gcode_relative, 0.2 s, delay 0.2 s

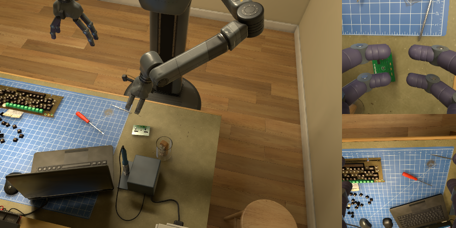R 476 -306 336, 0 0 -100, 0 100 0, 151, tips 22 -87 176, 22 87 176, -22 87 176, -22 -87 176. L 618 -9 116, 10 -29 -95, -99 1 -11, 21, tips 22 21 156, 22 -20 156, -22 -20 156, -22 20 156. Camera 1443 279 1188, -61 -9 -79, -20 98 5

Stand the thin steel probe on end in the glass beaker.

T2 G91 G1 X-12.0 Y-6.6 Z-26.4 A5.6 B1.6 C-3.6 S21.6
